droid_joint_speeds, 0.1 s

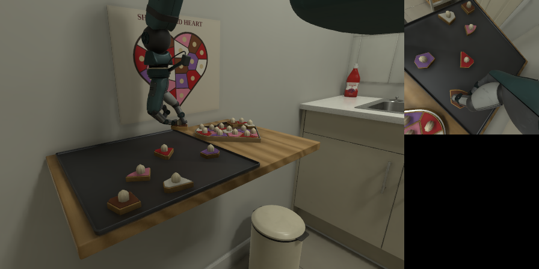R joints -2 62 89 29 -85, 563 -12 65, -4 -60 -80, 4 80 -60, 0, tips 47 33 122, 20 43 118, 5 40 64. Torso joints 841. Base. Camera 26 406 234, 68 -68 -30, -71 -71 -1

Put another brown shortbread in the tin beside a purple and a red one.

[0.26, 0.06, -0.17, 0.10, 1.03, 1.00, 0.000, 0.000, 0.000, 0.000, 0.000, 0.000, 0.000, 0.000, 0.000, 0.000, 0.000, 0.000, 0.00]
